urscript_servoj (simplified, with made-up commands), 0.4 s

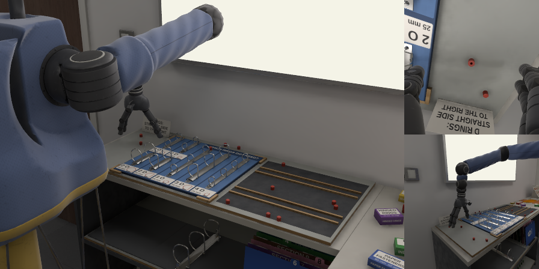R joints 99 0 -111 91 -67 2 77, 726 205 854, 10 3 -99, -25 97 0, 152, tips 0 -90 178, 15 88 179, -15 88 179. Torso joints 684. Base. Camera -735 -1113 1599, 77 52 -36, 56 -83 -1
servoj([1.7226, 0.0033, -1.9427, 1.5932, -1.1706, 0.0348, 1.3361])
rq_move(0)
set_thumb([0.000, -0.090, 0.178])
set_index([0.015, 0.088, 0.179])
set_middle([-0.015, 0.088, 0.179])
set_torso([0.684])
set_base([0.000, 0.000, 0.0000])

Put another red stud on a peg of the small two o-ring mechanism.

servoj([1.7195, -0.0018, -1.9421, 1.5834, -1.1729, 0.0322, 1.3477])
rq_move(34)
set_thumb([0.000, -0.077, 0.177])
set_index([0.015, 0.076, 0.178])
set_middle([-0.015, 0.075, 0.179])
set_base([0.000, 0.000, 0.0001])
